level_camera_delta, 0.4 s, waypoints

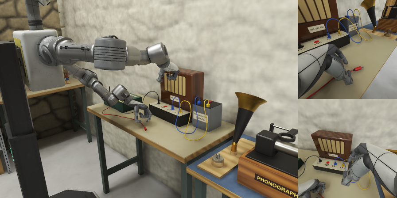R 73 309 1239, -24 86 44, 87 -1 49, 20, tips 16 25 122, 17 76 123, 7 47 80, -11 44 71. L -58 575 1315, 13 87 -48, -96 0 -26, 13, tips 16 -30 122, 18 -71 123, 7 -47 80, -11 -43 71. Base. Camera 610, -1 31 95, 100 5 0

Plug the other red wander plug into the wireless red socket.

R500500500500500500501t500500500i500500500m500500500r500500500 L509534466499497500499t500500500i500500500m500500500r500500499 B500500500
